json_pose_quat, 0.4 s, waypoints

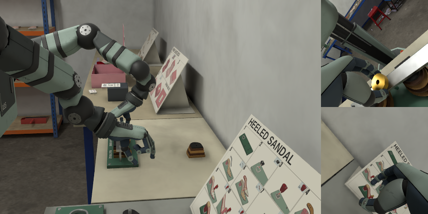R 509 -231 161, 33 -1 -95, 95 0 33, 20, tips 12 17 104, 13 62 105, 5 36 62, -9 34 56. L 453 161 80, 0 0 -100, 98 18 0, 25, tips 13 -20 104, 20 -58 105, 6 -58 105, -9 -36 47. Base. Camera 451 -1028 553, 12 94 -31, 99 -12 1
{"right": {"position": [0.509, -0.231, 0.161], "rotation": [0.122, 0.697, 0.698, 0.112], "gripper": 0.020, "thumb": [0.012, 0.017, 0.104], "index": [0.013, 0.062, 0.105], "middle": [0.005, 0.036, 0.062], "ring": [-0.009, 0.034, 0.056]}, "left": {"position": [0.453, 0.161, 0.080], "rotation": [0.003, 0.642, 0.767, -0.001], "gripper": 0.025, "thumb": [0.013, -0.020, 0.104], "index": [0.020, -0.058, 0.105], "middle": [0.006, -0.058, 0.105], "ring": [-0.009, -0.036, 0.047]}, "base": [0.000, 0.000, 0.000]}

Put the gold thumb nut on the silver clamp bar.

{"right": {"position": [0.509, -0.233, 0.161], "thumb": [0.012, 0.017, 0.105], "index": [0.012, 0.062, 0.105]}, "left": {"position": [0.452, 0.159, 0.080], "rotation": [0.005, 0.885, 0.465, 0.003], "gripper": 0.010, "thumb": [0.015, -0.038, 0.099], "index": [0.019, -0.048, 0.102], "middle": [0.005, -0.049, 0.102]}}
